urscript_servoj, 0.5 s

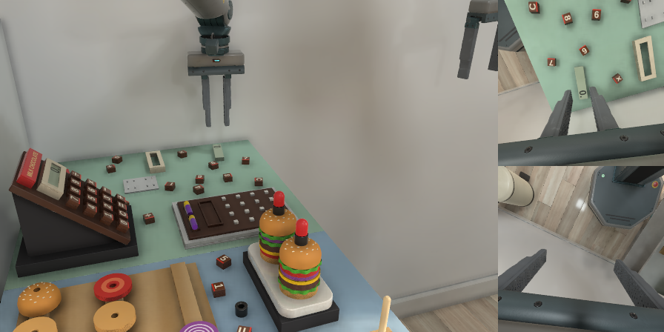R joints 96 -24 144 144 -47 -57 -131, 317 -307 198, 0 0 -100, 0 100 0, 128. L joints 67 36 -98 80 -106 66 -159, 637 265 91, 0 0 -100, 45 89 0, 33. Torso joints 945. Base. Camera -257 807 460, 74 -52 -43, -58 -81 0
servoj([1.6821, -0.4110, 2.5153, 2.5135, -0.8229, -1.0007, -2.2808]) # right
rq_move(0) # right
servoj([1.1715, 0.6367, -1.7022, 1.3905, -1.8468, 1.1551, -2.7770]) # left
rq_move(189) # left
set_torso([0.945])
set_base([0.000, 0.000, 0.0000])

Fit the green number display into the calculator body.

servoj([1.0764, 0.5672, -1.7129, 1.2234, -1.8664, 1.0526, -2.8446]) # left
